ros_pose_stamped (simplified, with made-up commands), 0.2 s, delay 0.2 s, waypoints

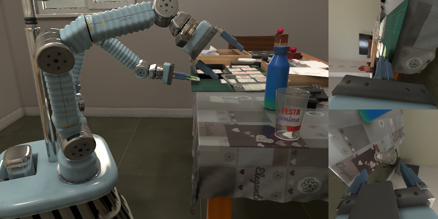R 482 -474 198, 65 -44 -62, 50 -37 79, 94. L 610 42 31, 89 -43 -18, -16 8 -98, 0. Camera 36 -1157 345, 33 88 -34, 93 -36 -2
right_pose: {position: {x: 0.4816, y: -0.4745, z: 0.1979}, orientation: {x: 0.801, y: 0.410, z: 0.210, w: 0.383}}
right_gripper: {position: 0.0939}
left_pose: {position: {x: 0.6098, y: 0.0416, z: 0.0314}, orientation: {x: -0.407, y: 0.650, z: -0.542, w: 0.344}}
left_gripper: {position: 0.0001}

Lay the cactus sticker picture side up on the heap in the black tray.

right_pose: {position: {x: 0.4815, y: -0.4743, z: 0.1984}, orientation: {x: 0.801, y: 0.410, z: 0.210, w: 0.383}}
left_pose: {position: {x: 0.6125, y: 0.0397, z: 0.0406}, orientation: {x: -0.421, y: 0.673, z: -0.513, w: 0.325}}
